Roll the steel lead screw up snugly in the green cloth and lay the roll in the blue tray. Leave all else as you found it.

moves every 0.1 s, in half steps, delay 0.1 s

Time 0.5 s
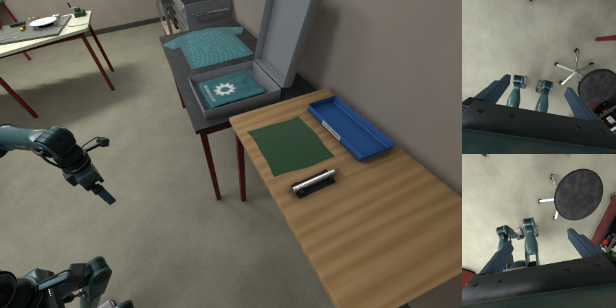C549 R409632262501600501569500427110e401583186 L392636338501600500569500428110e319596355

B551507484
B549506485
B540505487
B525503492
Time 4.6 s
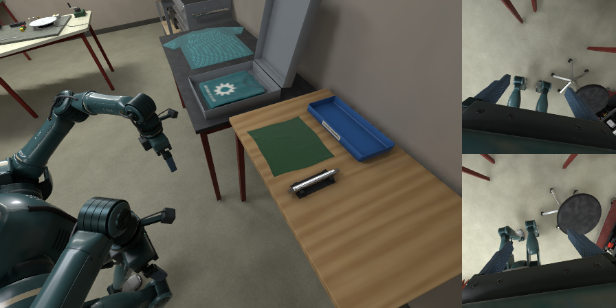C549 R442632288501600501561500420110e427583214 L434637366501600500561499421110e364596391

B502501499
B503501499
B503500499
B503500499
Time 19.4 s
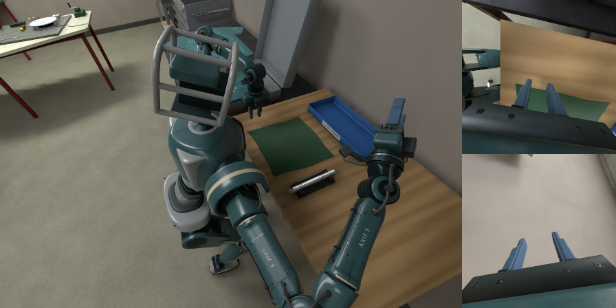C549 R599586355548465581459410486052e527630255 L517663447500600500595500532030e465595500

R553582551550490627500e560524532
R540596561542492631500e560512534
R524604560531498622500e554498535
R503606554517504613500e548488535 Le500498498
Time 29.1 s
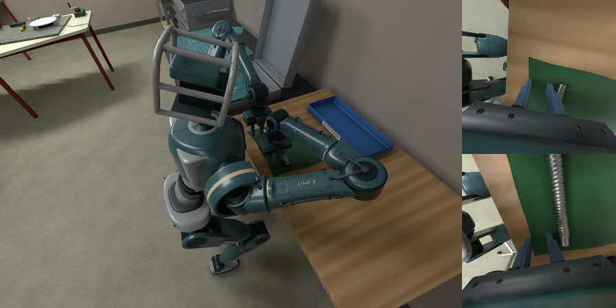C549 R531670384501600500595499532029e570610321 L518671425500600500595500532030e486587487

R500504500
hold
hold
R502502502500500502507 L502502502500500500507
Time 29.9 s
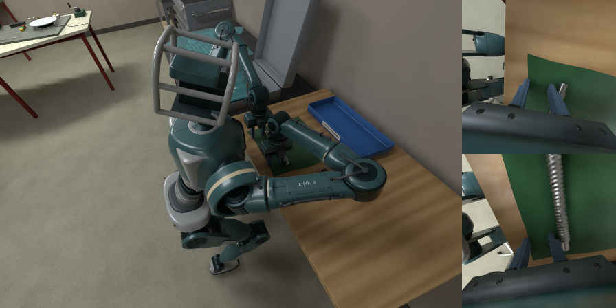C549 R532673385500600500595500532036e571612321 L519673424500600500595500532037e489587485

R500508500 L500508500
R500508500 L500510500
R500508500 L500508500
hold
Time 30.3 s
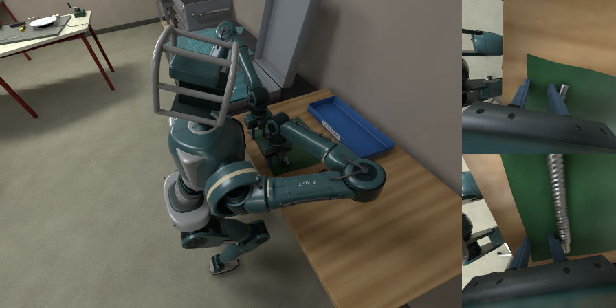C549 R531674385500600500595500532036e571612322 L519674424501600500595499532037e489587485

hold
R502506500500500502490 L502508502500500502490
R506506502 L506506502
R510506503498500500490 L508506504500500502490
R508506502498500500492 L510506505
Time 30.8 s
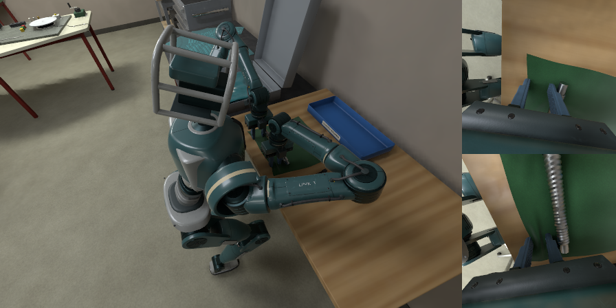C549 R532674385500600500595500532025e571613321 L519674424500600500595500532036e490588485

R510506503500500500490 L510506505
R510506503500500500491 L510506505500500500490
R510506503498500500493 L508506504500500500490
R510506503498500500495 L510506505500500502490
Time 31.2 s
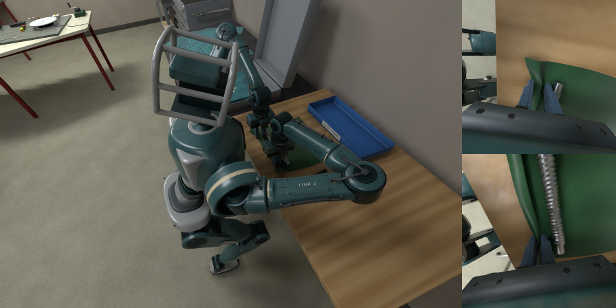C549 R534674386500600500595500532008e571613321 L521674425501600500595499532018e490588486

R510506503 L508504502500500502492
L504506502500500500494
hold
hold
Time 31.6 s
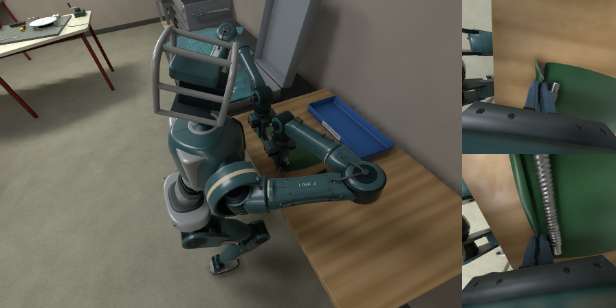C549 R535674386500600500595500532006e571613321 L523674425501600500595499532006e490589486

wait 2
R504496498 L502496500
R506486498 L504486502500500502500
R508478500 L508478502
R510476503 L510476505
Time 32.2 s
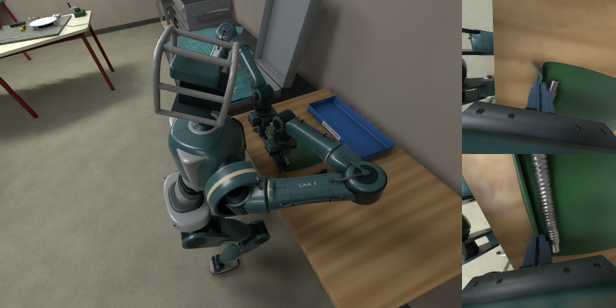C549 R536672386500600500595500532004e571613320 L523672425500600500595500532002e490589486

R514480503 L514478505
R518484505500500500490 L516484505
R522492507 L520492507
R524498507 L523498509
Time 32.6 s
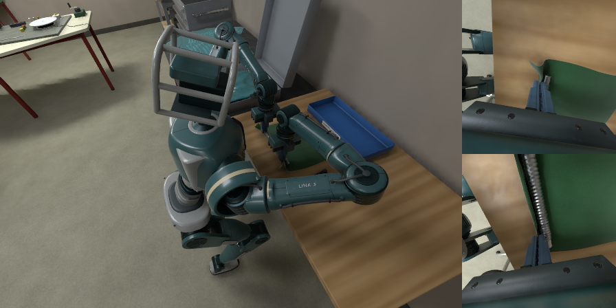C549 R539668387500600500595500532002e571611319 L526668426500600500595500532002e488588487

R526502508 L525502510
R526504508 L524504507
R522506507 L522506507
R518508507 L518508507
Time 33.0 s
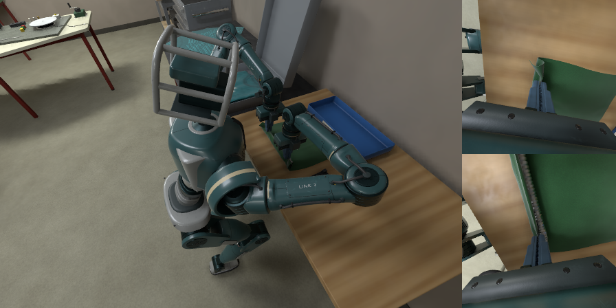C549 R545668389499600500595501532002e571613319 L532668428500600500595500532002e490589487

R514506505 L514506505
R510504503 L512506503
R508504502 L508506502
R504504500498500500510 L502506502502500500510
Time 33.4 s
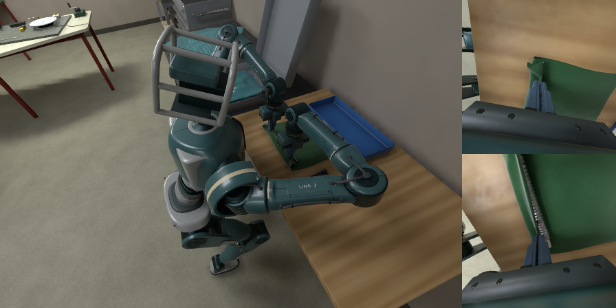C549 R547668390500600500595500532002e571613319 L535669429500600500595500532002e492590486

hold
R500504500500500500500
hold
R502504500 L500506500
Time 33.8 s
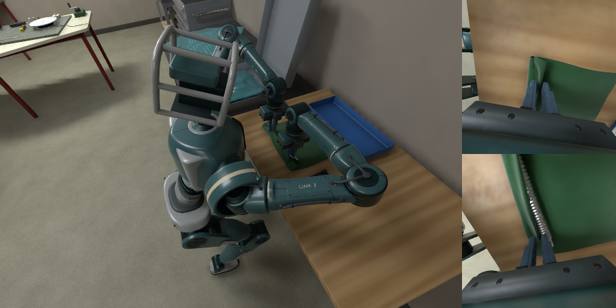C549 R548668390500600500595500532012e571613319 L535669429500600500595500532012e492590486

R514504505 L512506505e504498496
R524506507 L523506509e508502495
R520506505 L518506507e506504498
L506506500e504502500
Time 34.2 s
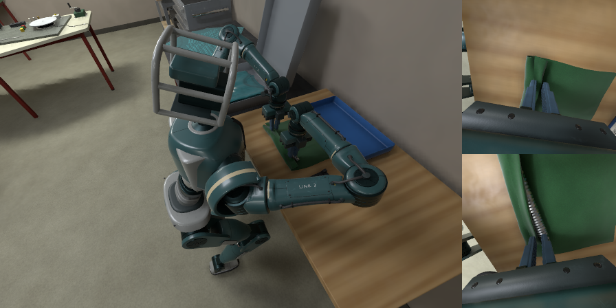C549 R551668391500600500595500532012e571614319 L538669431500600500595500532012e493590486

L500506500500500500500e502500500
hold
hold
hold
hold
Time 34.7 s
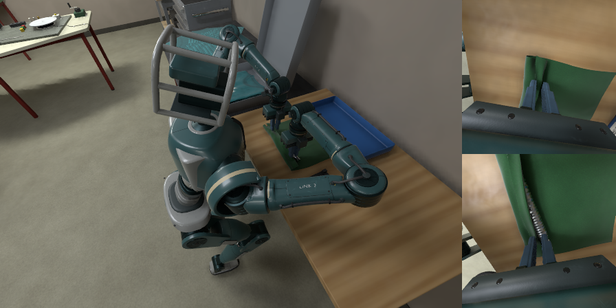C549 R551668391500600500595500532012e571614319 L538669431500600500595500532012e493591486

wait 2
R502504498498500502488
R502496500496500506500
R506486502493502514500
R519486511493502522500 L500504500
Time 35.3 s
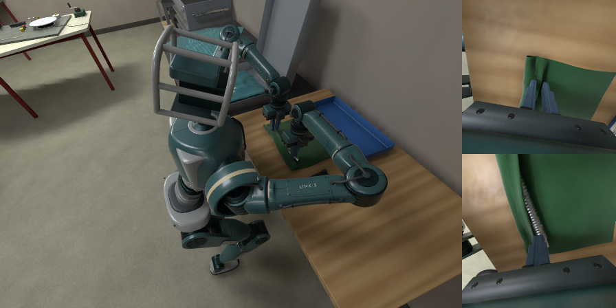C549 R551668391497600498595504532000e572614319 L538669431499600500595501532012e493591486

R533496516490500529500
R537506516490500531500
R531512514490500529500e504518528
R519520509493500522500
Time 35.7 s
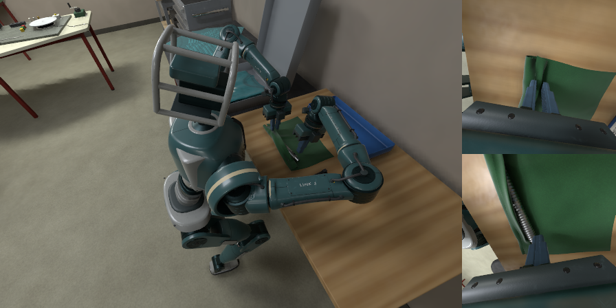C549 R558667394475596491591527530000e573618324 L538669431499600500595501532012e493591486

R508524504495500510500
R498520500498500504500
R490512497
R488506495
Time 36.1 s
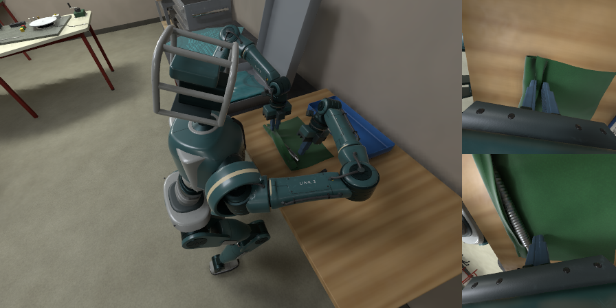C549 R559671395467594488589535530000e573621327 L538669431499600500595500532012e493591486

R488502495
R488500495
R488500495
R488500495
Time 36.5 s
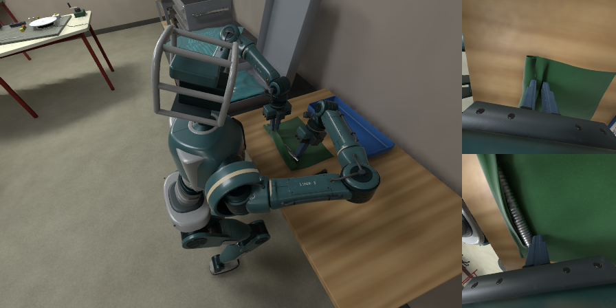C549 R557672394467594488589535530000e573622326 L538669431499600500595500532012e493591486

R488500497
hold
hold
hold
hold
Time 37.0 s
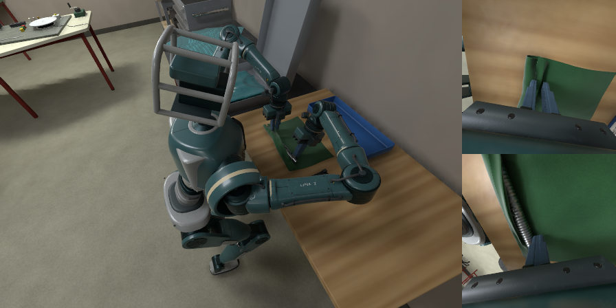C549 R555672393467594488589535530000e573622325 L538669431500600500595500532012e493591486

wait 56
L500492498500516500500
L500482494500530500500
L493482488500536498500
L483486483500538500500
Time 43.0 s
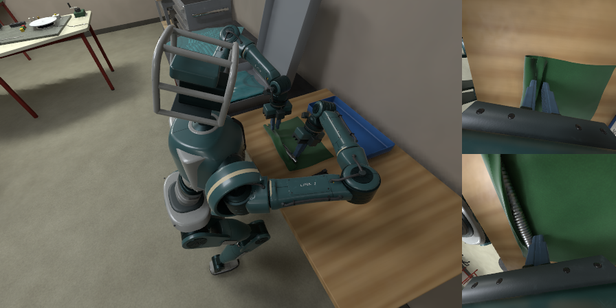C549 R555672393467594488589535530000e573622325 L538667430500600500598500521012e493591486

L477494479498536500500
L475502478498536500500e502498496
L481510485500536500500
L490516493500536500500
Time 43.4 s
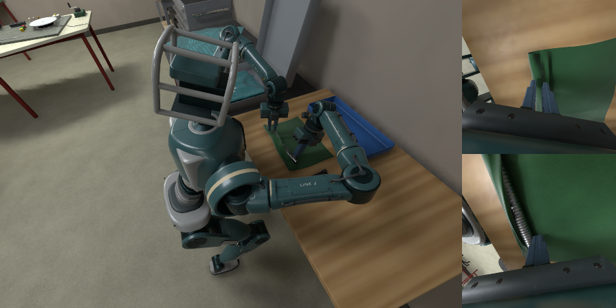C549 R555672393467594488589535530000e573622325 L534666426500600500600500493012e493591486

L500516500500536500500
L504512502500532500500
L510508503500520500500
L516506505
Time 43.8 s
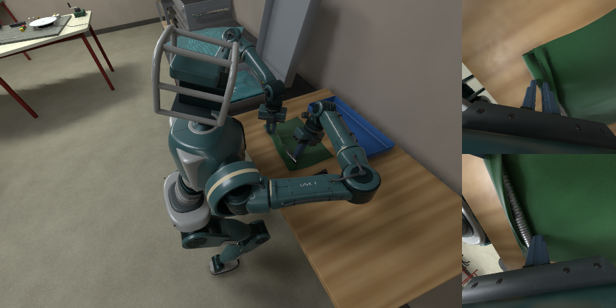C549 R555672393467594488589535530000e573622325 L533669425500600501594500467012e495594487

L522506507
L525506510
L525506510
L522506507
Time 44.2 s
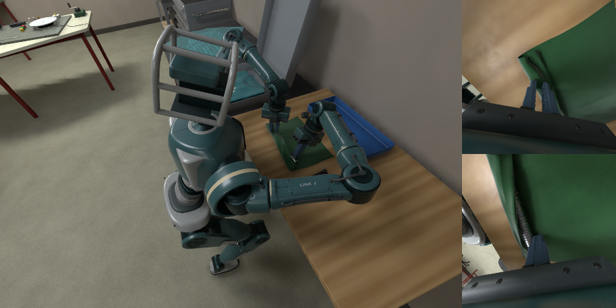C549 R555672393467594488589535530000e573622325 L537669426500600500593500464012e496595487

L514506507
R500500500 L506506504500500500497
L500506502500498500494
L500506500500498500503
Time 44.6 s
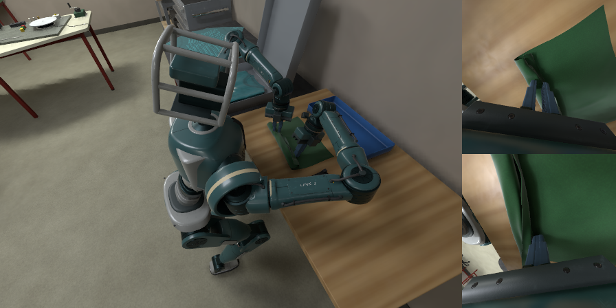C549 R555672393467594488589535530000e573622325 L540669428500600500593500463009e497596486

hold
hold
hold
hold
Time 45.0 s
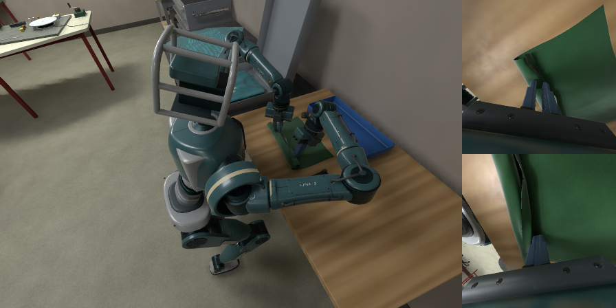C549 R555672393467594488589535530000e573622325 L541669427500600500593500463012e497596486

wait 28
R506496502500512492500
R510490505501526486512
R506480504501530484500
R500472504501530484500
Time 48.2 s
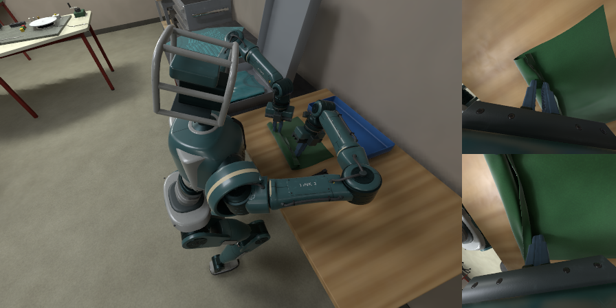C549 R556671394471595491593530521002e573620324 L541669427500600500593500463012e497596486

R490470501499530484500
R480472497499530484500
R470482494501530484500e489462487
R464494492501530484500e489464489
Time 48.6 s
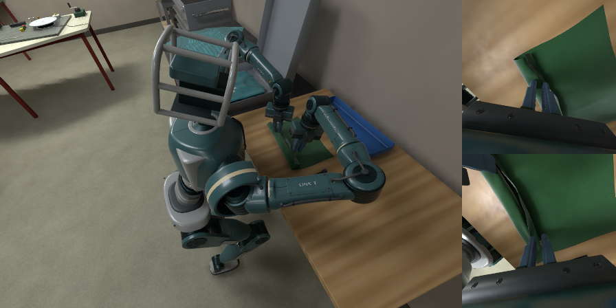C549 R554664394482598497598518499012e572614321 L541669427500600500593500463012e497596486

R466504492499530486500e492476496
R474512492499528486500
R484516497501528484500
R494516500501528484500
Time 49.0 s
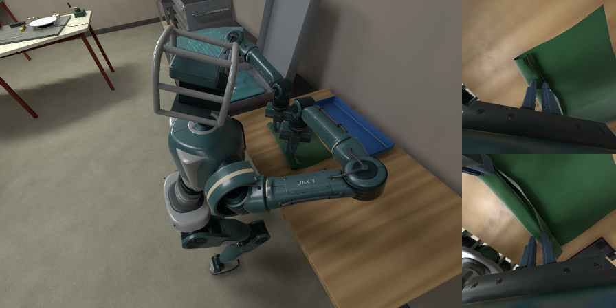C549 R547665392493600500597507476012e570608320 L541669427500600500593500463012e497596486

R500514500500518492500
R504512500
R510508503
R514504505
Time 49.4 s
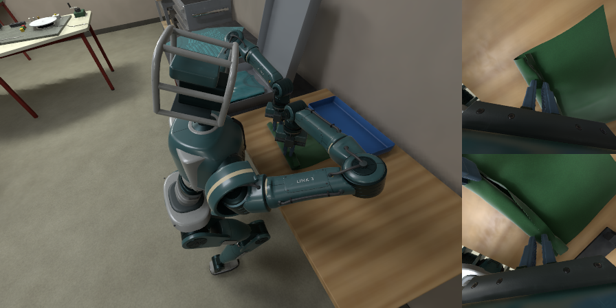C549 R546668392500600501593500463012e569606321 L541669427500600500593500463012e497596486

R518504505
R520504505
R518502505
R516504505498500500500
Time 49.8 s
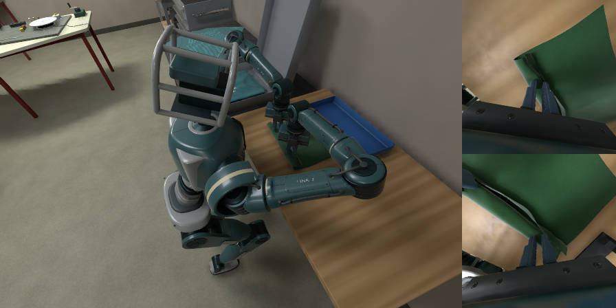C549 R549668393500600501593500463012e570607321 L541669427500600500593500463012e497596486

R510504503
hold
hold
hold
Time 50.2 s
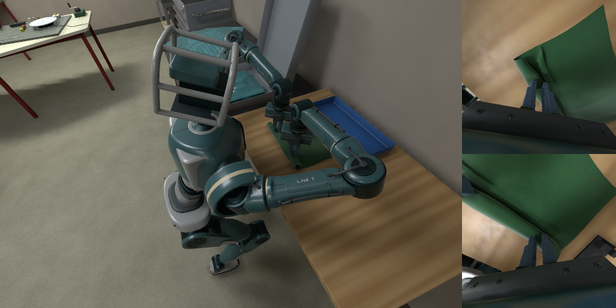C549 R552668394500600500593500463012e570608322 L540669427500600500593500463012e497596486

R508504504 L506506506e498498500
R516504507 L513506511e500500502
R518504507 L517506511e502504502
R518502507 L517506509e504504500
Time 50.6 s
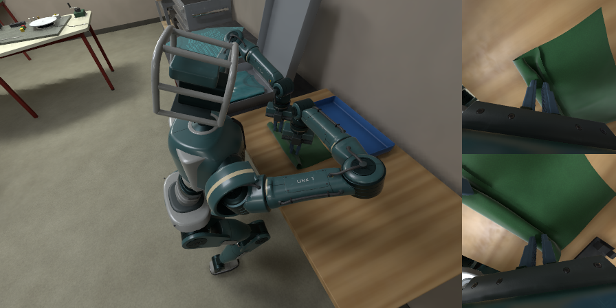C549 R553668395500600500593500463012e570608322 L542669428500600500593500463012e497596486

R514494505 L514498507e502500500
R504488502 L504492502e498496500
R469492490 L472494492e488492503
R441502480 L447500483e482490507
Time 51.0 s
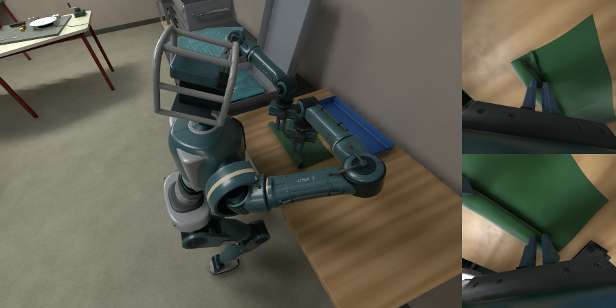C549 R556667396500600500593500463012e570608322 L544668430500600500593500464012e498596486

R459508485 L463506488e490494505
R492508498 L494508498e500500502
R518508505 L518508507498500502500e506506500
R531506510 L529506510
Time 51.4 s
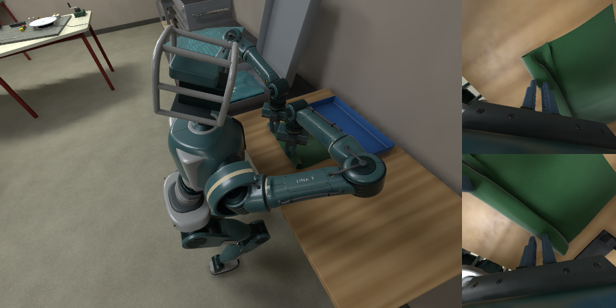C549 R548668393500600500593500463012e569607322 L537669427500600500593500464012e495595487

R541504515 L541506515
R545504517 L547506517
R545504515 L547508515
R541502513 L541506515
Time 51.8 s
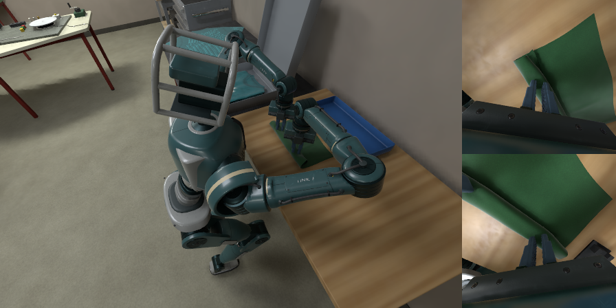C549 R555668395500600500593500463012e570609323 L544669430500600499593500464012e498597486

R527496510e498494506 L527498510
R508488502 L508492502
R471490490 L471492490
R445500481 L445500483e480482507
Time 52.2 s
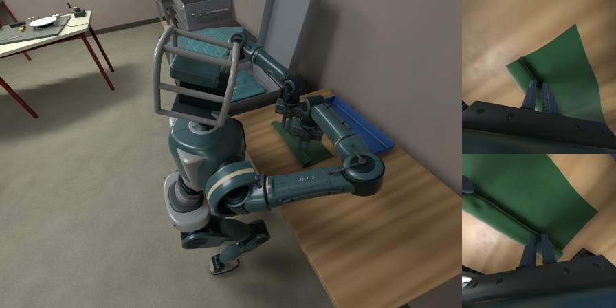C549 R562668398500600500593500463012e570608324 L551669432499600499593501464012e500598485

R461506488 L461506488e486486503
R492508498 L492508498
R518510507 L520508505
R535506512 L535508512
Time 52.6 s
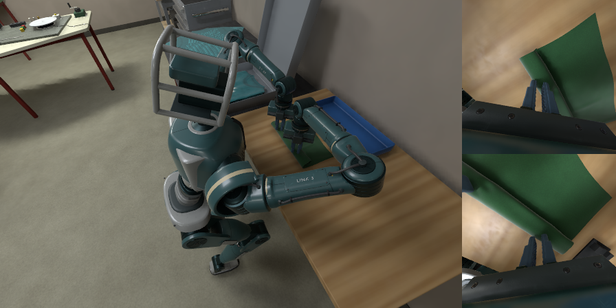C549 R554667395500600500593500463012e570607322 L543668430500600500593500464012e497596486

R547504515 L547510517
R553506517 L553508517
R553506517 L553508517
R547504515 L547508517
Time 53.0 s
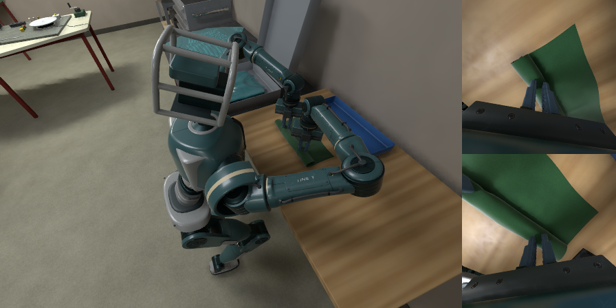C549 R563668398500600500593500463012e570610324 L553669433500600500593500464012e501598485

R527504510 L527508512
L510504505
hold
hold
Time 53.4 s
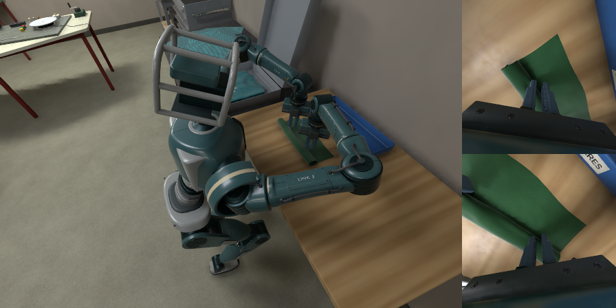C549 R570669401500600500593500463012e571611326 L559670435499600499593500464012e504601484

R502500500
hold
hold
R502492496500484500500 L500490502502484500500
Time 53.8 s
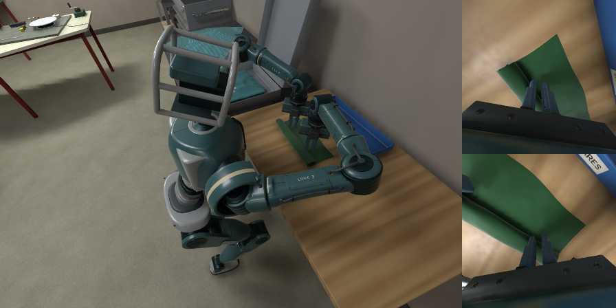C549 R570668401500600500593500463012e571611326 L559670435500600500593500464012e504600484

R502484492500468500508e497490492 L500480504502468498508
R491482491500462500500 L488480499500462498500
R477486491500462500515 L474486494500462500520e482476499
R469492490500464500500 L465492490500464500500
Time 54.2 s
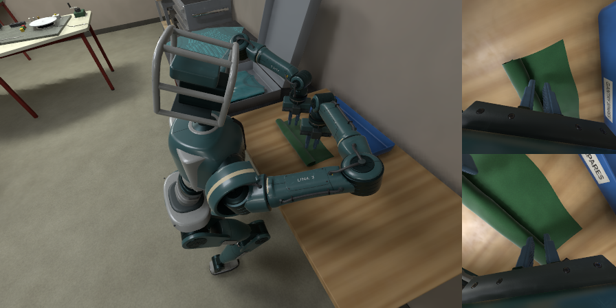C549 R569666399500600500598500482020e570610324 L558666435501600500598499482020e502598484

R465496488500464500500 L461496486500464500500
R471502490500464502500 L469502490500464500500
R480506493498464502500 L478506493500464500500
R490512495498464500500 L488510495500464500500
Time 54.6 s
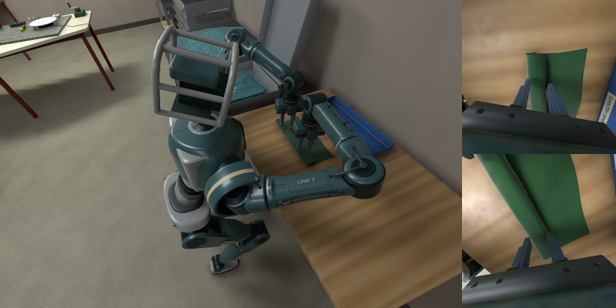C549 R562665397500600501599500510032e570610322 L551665433501600500599499510032e498594484

R494514500500468500500 L494512498500468502500
R498508500500480502500 L498510500500482502500
R500502500 L500504500500494500500
hold
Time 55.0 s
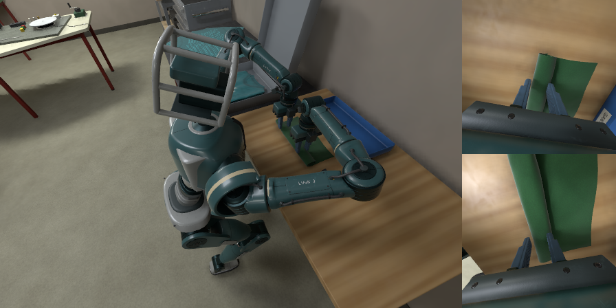C549 R561667396500600500595500532032e571612322 L549668432500600500595500532032e498593483

hold
R500502500
R498504500 L500504500500502500500
R496508500500502500500 L498508500
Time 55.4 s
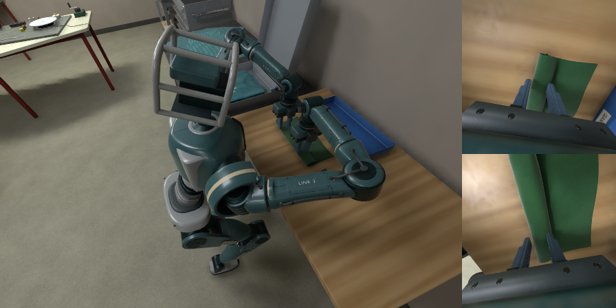C549 R561667396500600500595500533032e571612322 L549668432500600500595500532032e498593483

R496510500 L498510500
R498512500 L498512500
R500514498 L498514500500500502500
R498518498 L498516502e506500496
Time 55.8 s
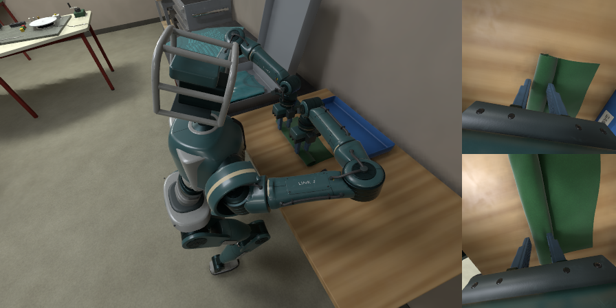C549 R560669396501600500595499532032e571613322 L549670432501600500595499532033e498593484

R498518500 L500512500
R498512500 L500510498
R500510500 L500512500
R500510500 L500510500
